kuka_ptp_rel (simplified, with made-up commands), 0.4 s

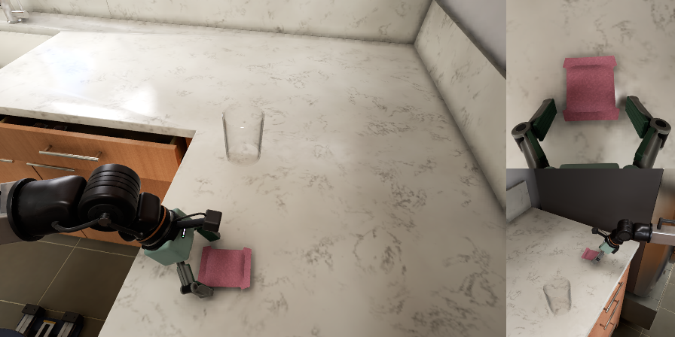R joints -20 92 137 143 -8 -60 -165, 866 266 997, 53 6 -84, 12 -99 0, 96. Torso joints 674. Camera 967 39 1504, -9 69 -72, 99 15 2

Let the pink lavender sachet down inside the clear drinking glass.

GRIP(80.0)
